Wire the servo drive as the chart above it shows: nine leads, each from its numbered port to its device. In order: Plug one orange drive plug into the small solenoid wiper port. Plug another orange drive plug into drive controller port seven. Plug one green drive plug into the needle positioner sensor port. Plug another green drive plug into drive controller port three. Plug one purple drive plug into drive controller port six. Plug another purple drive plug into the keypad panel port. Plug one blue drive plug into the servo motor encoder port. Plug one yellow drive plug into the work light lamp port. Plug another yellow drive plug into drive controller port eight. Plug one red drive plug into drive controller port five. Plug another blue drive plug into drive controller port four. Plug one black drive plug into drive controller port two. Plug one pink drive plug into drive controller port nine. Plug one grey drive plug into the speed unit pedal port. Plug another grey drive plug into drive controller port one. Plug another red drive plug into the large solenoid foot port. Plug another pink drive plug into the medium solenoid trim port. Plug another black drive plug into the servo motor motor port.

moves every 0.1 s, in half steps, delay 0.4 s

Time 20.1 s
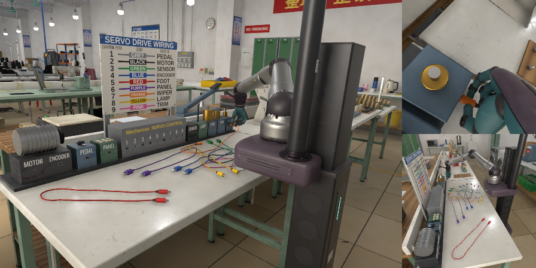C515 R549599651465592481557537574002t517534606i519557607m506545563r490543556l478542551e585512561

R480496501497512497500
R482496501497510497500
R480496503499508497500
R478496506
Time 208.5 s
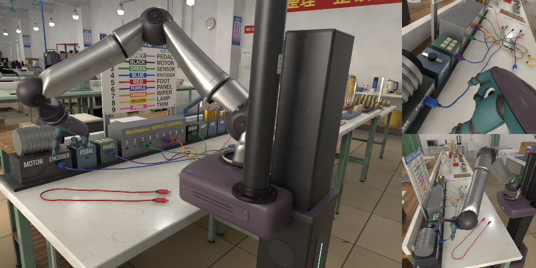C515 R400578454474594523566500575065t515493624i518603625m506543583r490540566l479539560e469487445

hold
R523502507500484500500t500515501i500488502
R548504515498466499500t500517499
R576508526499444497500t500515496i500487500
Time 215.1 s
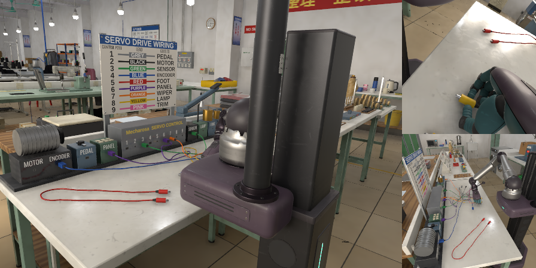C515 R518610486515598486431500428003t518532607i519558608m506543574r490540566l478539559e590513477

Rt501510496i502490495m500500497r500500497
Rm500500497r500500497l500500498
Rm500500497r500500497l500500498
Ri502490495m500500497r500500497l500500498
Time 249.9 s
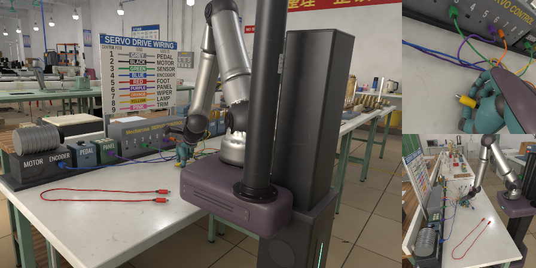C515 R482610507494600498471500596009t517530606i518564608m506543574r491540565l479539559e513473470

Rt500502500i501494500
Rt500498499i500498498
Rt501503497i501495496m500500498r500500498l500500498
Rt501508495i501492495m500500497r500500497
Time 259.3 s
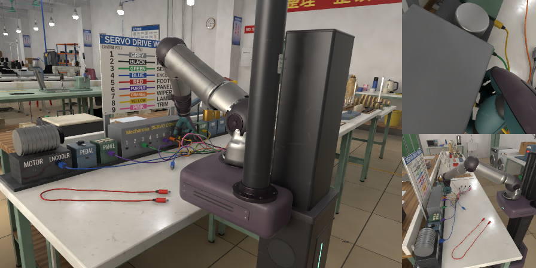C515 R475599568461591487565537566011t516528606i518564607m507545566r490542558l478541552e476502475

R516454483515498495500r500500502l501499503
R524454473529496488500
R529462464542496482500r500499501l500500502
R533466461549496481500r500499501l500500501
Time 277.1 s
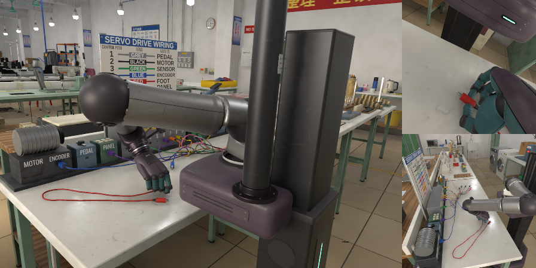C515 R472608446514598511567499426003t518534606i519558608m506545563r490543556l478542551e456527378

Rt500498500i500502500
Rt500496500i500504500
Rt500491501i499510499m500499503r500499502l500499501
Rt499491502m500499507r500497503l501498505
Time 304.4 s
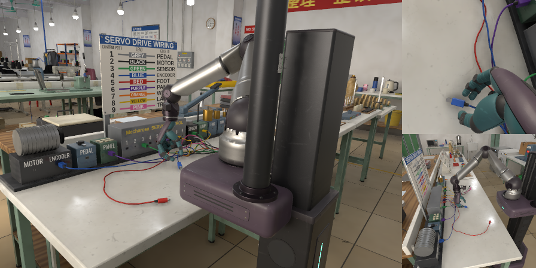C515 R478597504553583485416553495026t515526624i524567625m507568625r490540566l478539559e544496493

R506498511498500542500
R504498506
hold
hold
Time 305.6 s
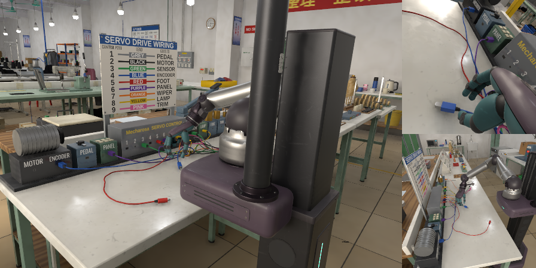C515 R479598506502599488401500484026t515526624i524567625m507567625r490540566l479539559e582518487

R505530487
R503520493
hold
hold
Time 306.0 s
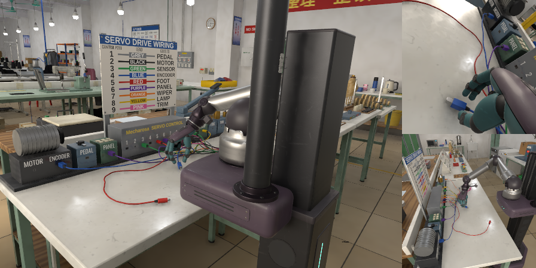C515 R481601503501600497404500470026t515526624i524567625m507567625r490540566l479539559e584520486

Rt500505500i500495500m500495500
Rt500510500m500490500
Rt500507500i500495500m499496500
Ri500495500m499495500
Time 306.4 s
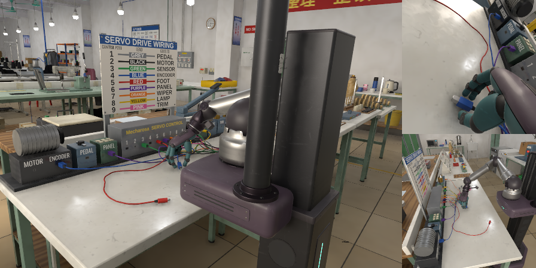C515 R482605502500600499405500468026t515526624i524567625m507567625r490540566l479539559e584523487

Rt500500499i500499500m500499500
Rt501513496i499494498m500493498r500500499l500500499
Rt503526489i498489495m499489494r500500497l500500497
Rt504531486i498486494m499486493
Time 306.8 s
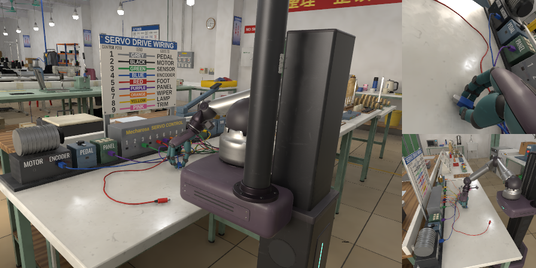C515 R482605502500600499405500468013t515533624i524561626m506561625r490540566l479539559e584523487

Rt504528487r500500497l501500497
Rr500500497l501501498
Rt503527488l501501498
Rt503525489i497487495r500500497l500500498
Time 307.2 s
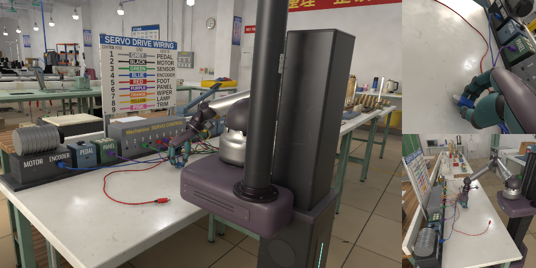C515 R482605502500600499405500468009t515536623i523560625m506559625r490540564l479539557e584523487

Rt503524490i498488496m499487494l500500498
Rt502523491i498489496m499488495r500501497l500500498
Rt502522491m499489495l500501498
Rt502521492i498490496
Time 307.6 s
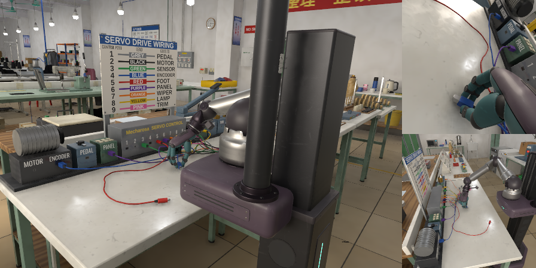C515 R482605502500600499405500468008t515536623i524560625m507559625r490540560l479540554e584523487

Rt502520493r499501499l500501499
R501492498499500502500t502519493i498491497m499490495l500501499
R506480496497500503500r500501499
R514474491493500508500t502519493r500501499
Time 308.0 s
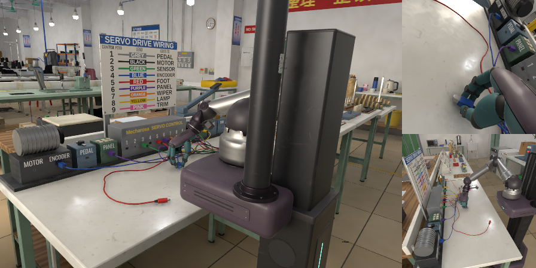C515 R482605502500600499405500468009t515536624i523560625m506559625r491541557l479541552e584523487

R527480485485498516500
R535490482478498522500
R542496480475498525500
R543498478475500525500
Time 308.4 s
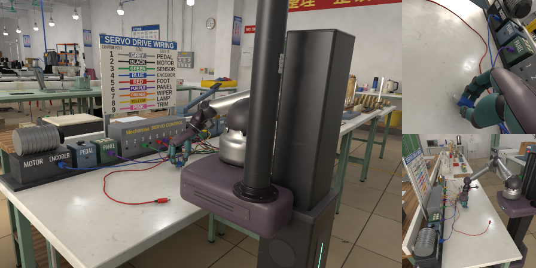C515 R482603502499600498405498468009t515536624i523560625m506559625r490542556l478542551e586523485

R544498477475500525500t502520492r500501500
R543500478475500525500
R543500483477498525500
R542502487482498523500e532572452
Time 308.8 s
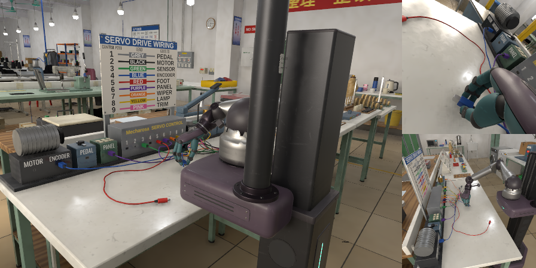C515 R487601499488598487407484468009t515536624i523560625m506559625r490542556l478542551e593531481

R542502493487496523500t501521492i499490496m500490495e526564457
R540502497489496522500
R539502500492494520500
R539502500493494519500
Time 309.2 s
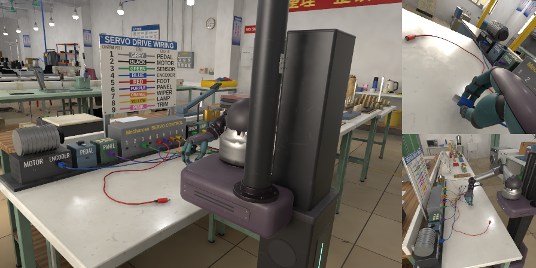C515 R494601495474593473410467471009t515536624i523560625m506559625r490543556l478542551e601543473

R539502500493494519500
R539502500493494519500
R537502500492496520500
R530502499495496517500
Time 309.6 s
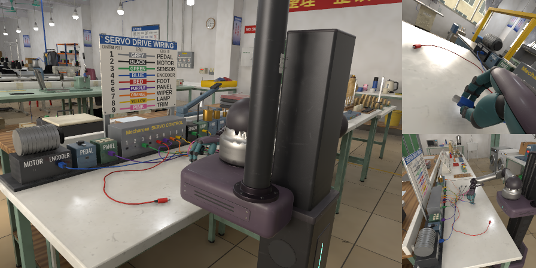C515 R500601494464587467416454471009t515536624i523560625m506559625r490543556l478542551e605553466

hold
R507502505499498504500
R497506514
R493508517
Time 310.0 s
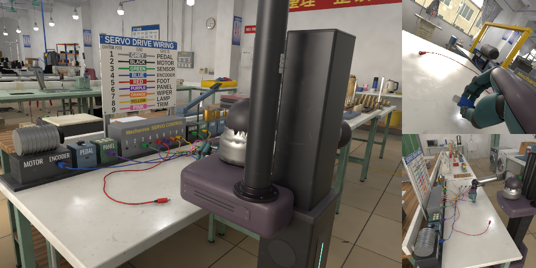C515 R506601495455581463422444471009t514536624i523559625m506559625r490543556l478542551e607559461

R493506512
hold
hold
hold
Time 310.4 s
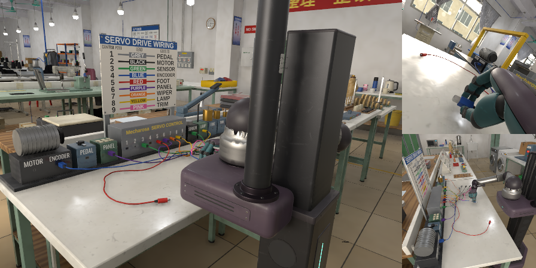C515 R508602496453579461425441471009t514536624i523559625m506559625r490543556l478542551e606562460

hold
hold
Rt501511497i500495499m500494498
Rt499500500i500499500m500499500
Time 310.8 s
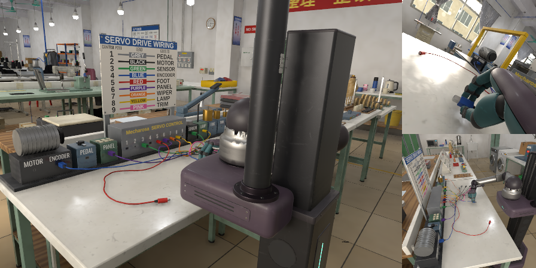C515 R507603497453579461425441471009t514536624i523559625m506559625r490543556l478542551e605562462

Rt500498500i500502500m500502500
Rt500497500i500505500m500504500
Rt501494499i500508500m500507499r500499502l500499501
Rt501493500i500505501m500506500r500498504l501497503
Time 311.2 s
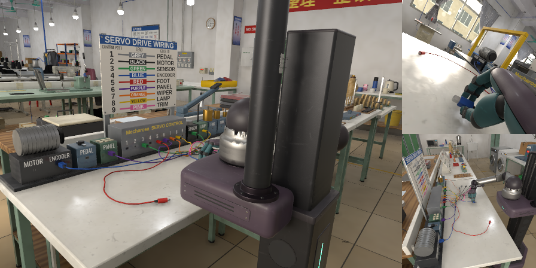C515 R507603497453579461424441471010t514535624i523559625m506559625r490543556l478542551e605562462

Rt501496500r500499503l500498505
Rm500501500r500499506l500499503
R499490497r500499505l500500502
R498472499r500499505l500501503
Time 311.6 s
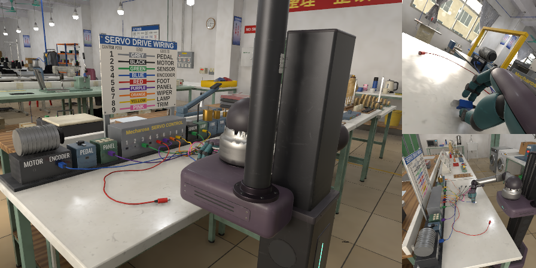C515 R507603497453579461424441471023t515528624i523566625m506566625r490542558l478540552e605562462

R497462501504500491500r500500502
R493466506511502478500r500500502l500500503e503442514
R489476511517504462500e499414523
R485484516523504449500e490392535
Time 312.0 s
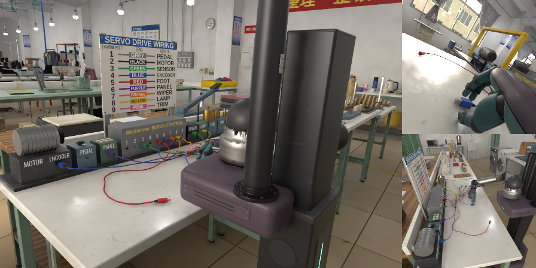C515 R507602497453579461424441471025t515527624i523567626m506567625r490540564l478539556e605562462

R483490517524504441500l501500501e478376543
R482492519525504439500
R483494517522504444500
R486496514519504454500
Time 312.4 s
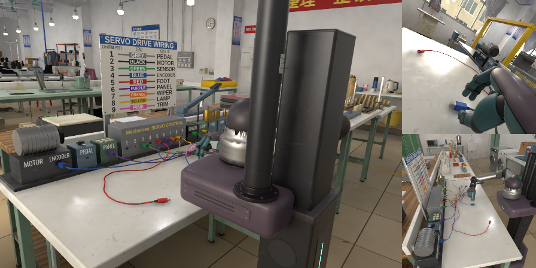C515 R507597499464587467417454469025t515527624i523567626m506567625r490540566l478539559e606553464

R490496509513502468500
R494498504507502481500
R497498501
hold
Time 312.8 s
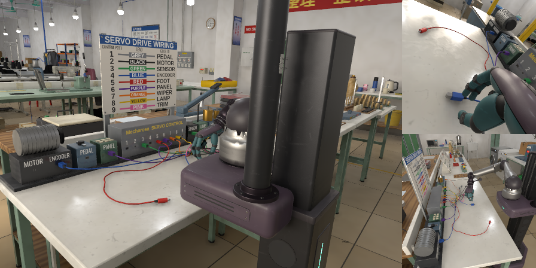C515 R505597502495598479406488467025t515527624i523567626m506567625r490540566l479539560e601533472

hold
hold
R488502487503486493500t500504500i500495499m500496500
R478504474507474483500
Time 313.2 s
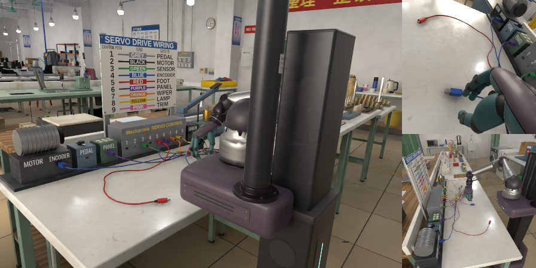C515 R505596503506598484405500467025t515527624i523567626m506567625r490540566l479539560e596523475

R467508463510464476500t500504500i500496500m500496500
R464508460512460475500t500503499i500499500m500499500r500500499
R462510459514458475500t501512496i499495498m500495498r500500497l500500498e428466551
R466510461516460476500t500503500i500498500m500499500r500500499l500500499
R474520468514470482500t501509498i500495499m500495499r500500498l500500498
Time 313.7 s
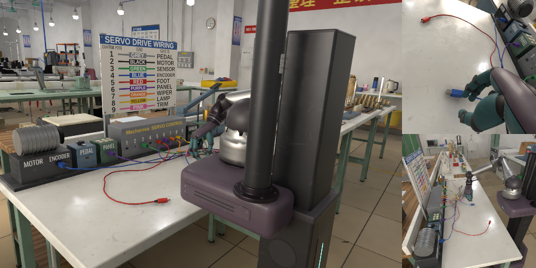C515 R503597501512598486409506460018t515530624i523562625m506564625r490540566l479539560e591520480

R485526479509482488500t501513495i499493498m499493497r500500497l500500497
R494524489t499495502i501503501m500501501r500500502l500500501
Ri501506502r500500502
Rl500500502
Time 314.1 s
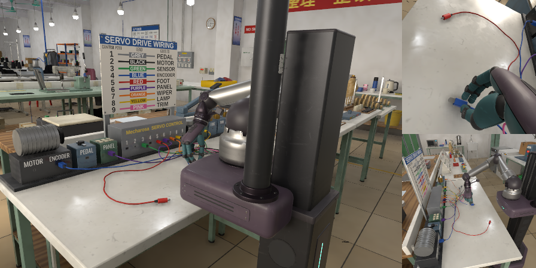C515 R498598496526596497420520443007t516538622i523559624m506560624r490540565l479539559e582515486

Rm500502501r500500501l500500501
hold
hold
R500502500499500502500
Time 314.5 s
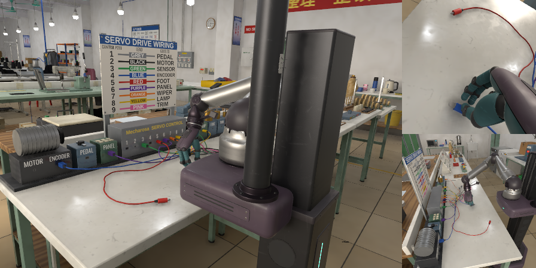C515 R496602494531595503426526438008t515537623i524560625m506559624r490540565l479539559e577514489

R501506503499500504500
hold
R502506501
R504504501501500496500
R506504502506500491500t500499500
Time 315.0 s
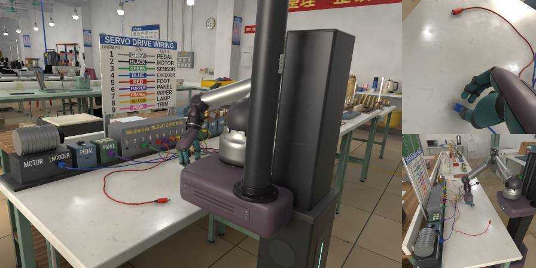C515 R496603494531595503426526438014t515533625i524561626m506561625r490540566l479539560e577514489

R507504505509500488500
R509504504509500488500
R509504504504500495500t500499500
R509502504497502503500
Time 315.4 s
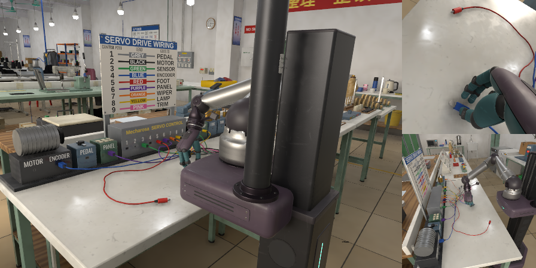C515 R497603495531595503426526438013t515533624i524561626m506561625r490540566l479539560e577515489

R507502503493502508500
R507500505491500512500
R507500505491500512500
R509500506489500511500t500502499e528536494
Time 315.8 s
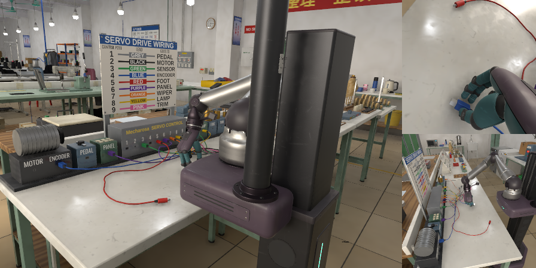C515 R498604496535593506427531439015t515531625i524561626m506561625r490540566l479539560e575512489

R510500506489500511500e528538494
R510500506488500513500e526536493
R510502506488500513500
R509502506488500513500
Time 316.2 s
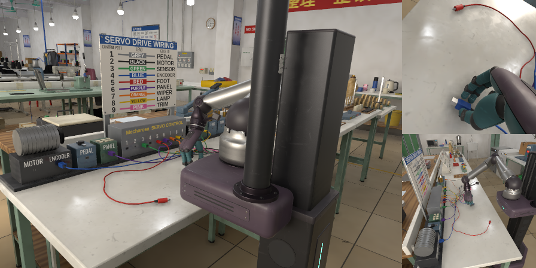C515 R499604497529596500425523438015t515531624i524561626m506561625r490540566l479539560e579517488

R507502505488500513500
R505502504488500513500
R507506503488500513500
R506506502488500513500t500502501
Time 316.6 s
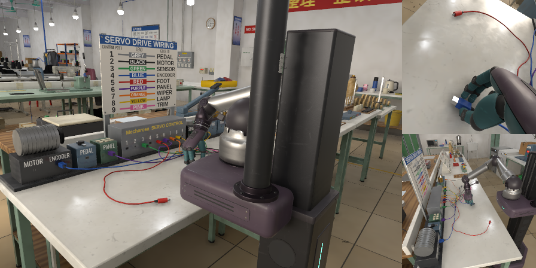C515 R500604497523597495424514436015t515532624i524562626m506562626r490540566l479539560e583521487

R506506502492500510500
hold
hold
Rt500504499i500497500
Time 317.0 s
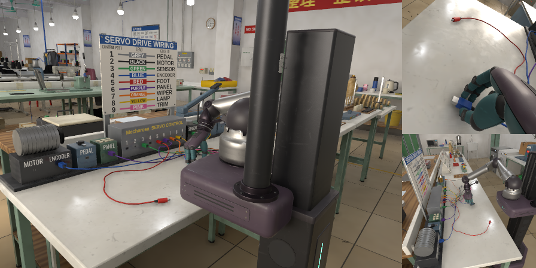C515 R501605498516598488424504436015t515532624i524562626m506562626r490540566l479539560e586526487

Rt501512496i499494498m500495498r500501499l500500499
Rt502521492i498490496m500491496r500500497l501500497
Rt503526490i498488496m499488495
Rt503526490i498487496m499488495r500500497l501501497
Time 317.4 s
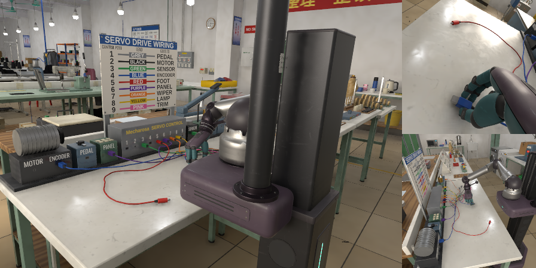C515 R501605498512598485424500436015t515532625i524562626m506562625r490540566l479539560e587529486

Rt503527488i498486495m499487494r500500497l500500498
Rt503526489l500500498
Rt503525490i498487495m499488495r500500497l500500498
Rt503524490i498488495l500501498
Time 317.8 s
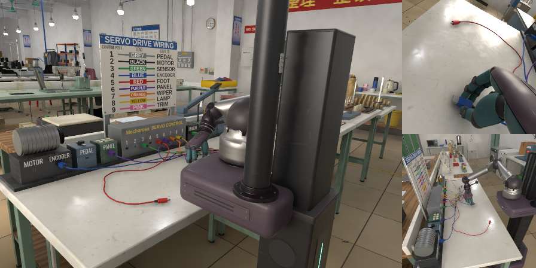C515 R501605498512598485424500436011t515535624i524561626m506561625r491540563l479540556e587530486

Rt503523491r499500497l500501498
Rt503522491i498489496m500489496r499501498l500501498
R496494499500504500500r500501498l500501498
R491478496500512500500
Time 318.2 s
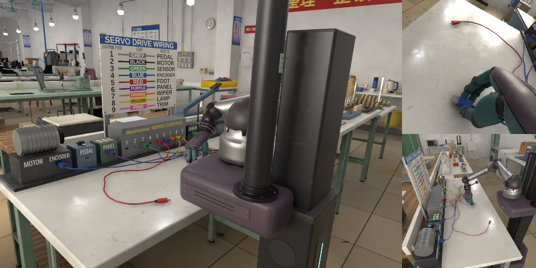C515 R501605498512598485424500436010t515535624i524560625m506561625r491540560l479540554e587530486

R479470494500528500500t502519493i498491497m499491496r500501499l500501499
R465472490500546500500t502515495i498492498m499492497e514474480
R451480487500564500500t502514495r499501499e516472476
R443484486500576500500r500502499
R441484487500582500500t502516495i498491497
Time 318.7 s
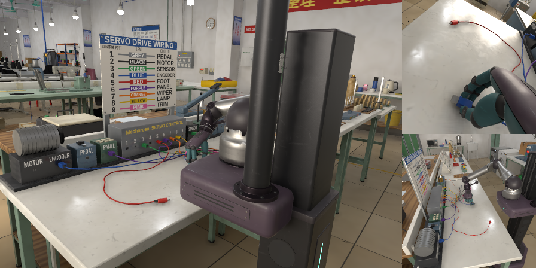C515 R501605498512598485422500437011t515535624i524560625m507561625r490541557l478541552e587529486

R442484490502584501500t502518493i498491496m499491496
R445482497502586501500t502520493i498490496
R452478507501586503500
R459476516501586503500t503522491i499489496m500490495
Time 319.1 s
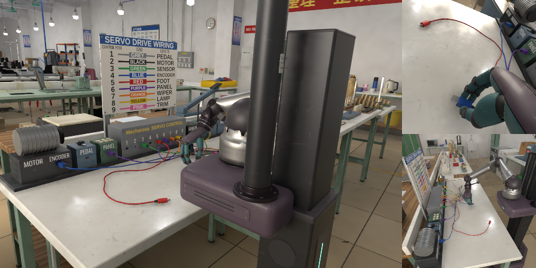C515 R492600496506598481405500470011t515535624i524560626m506561625r490543556l478542551e590521481

R465474523499584502500t503523491i499488496m500489495
R466474525500584500500t503524491
R467472528500584500500
R469472529502580501500t502517494i498492497m499492497
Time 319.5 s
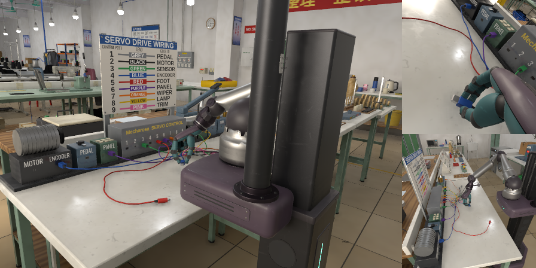C515 R483598496497598481402501518011t515535624i523560625m506561625r490543556l478542551e583502477

R472472527504574501500t502516495m499493497
R477472525504566501500t502517494i498491497m499492496e325418421
R480474524504560500500t502516494i499492497e349444425
R483478521503554499500t502519493i499491497e370462431
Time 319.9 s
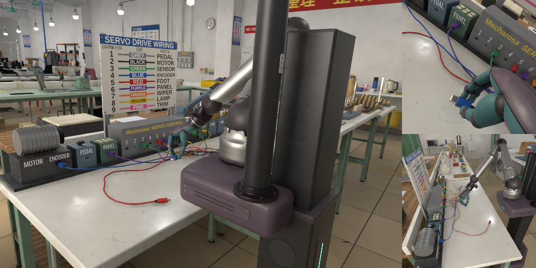C515 R478595500490598482417502556010t515535624i524560625m507561625r490543556l478542551e565481472

R486484520503550499500t502521492i498489496m500491496e382476433
R488486519502548501500t503524491i498488496m500489496e392486437
R490490520502548501500t503525490m499489495e395494441
R492492520501548498500e396500441
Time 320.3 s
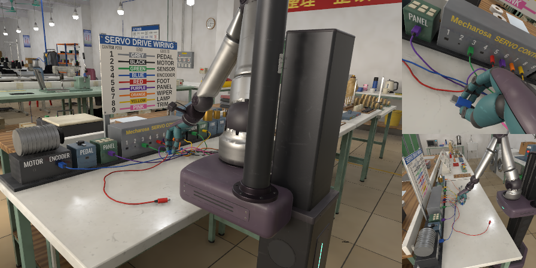C515 R473590505484598489449501586011t515535624i524560625m506560625r490543556l478542551e530464457

R494496521501548498500t503523491e393508440
R496498522501546498500e386516435
R496500520501546498500
R496498522501546498500t502520492i498490496m500491496
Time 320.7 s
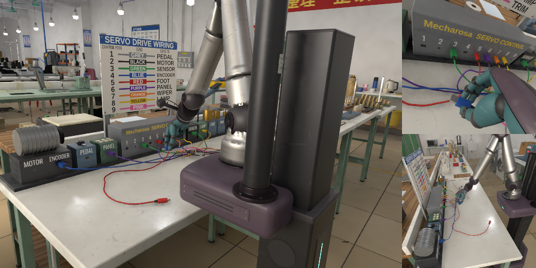C515 R471589508481598494471501596011t515535624i524560625m507561625r490543556l478542551e517462450

R496498522503546499500t502521492i498489496
R493494523502546501500t502519493i498490496
R493492523504546501500t502518494i498491497m500492497
R492490525504546501500t502517494i498492497m500493497
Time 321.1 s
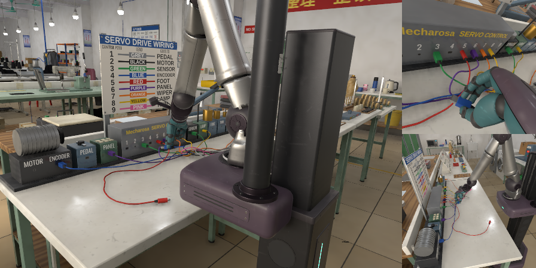C515 R470589512481598498498501600011t515535624i524560625m506560625r490543556l478542551e499464440

R492492525503546499500e373642408
R493494523503546499500e392644426
R493496523503546499500e412638445
R496496522503544499500t502519493i499490497m499491496e434624467
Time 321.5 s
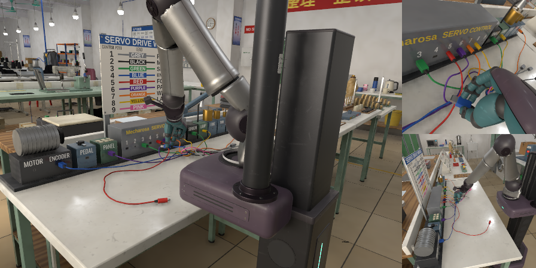C515 R469589515481598503524502597011t515535624i524560625m506560625r490543556l478542551e475476424

R498498521500542500500t502522491i498489496m499490495e449608486
R500498517500536500500t503524491i498488496m499489495e465582495
hold
R502500505t502521492i498489496m500490496
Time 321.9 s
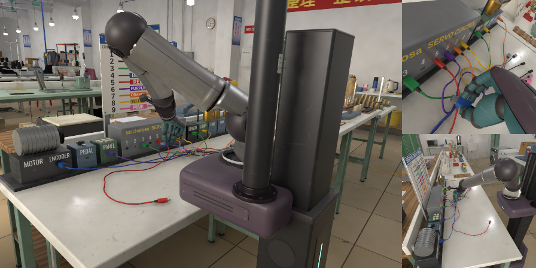C515 R467588520483598510551500586011t515535624i524560625m507561625r490543556l478542551e454503409

Rt501516494i499491497m500493497
hold
Rt501516495
hold
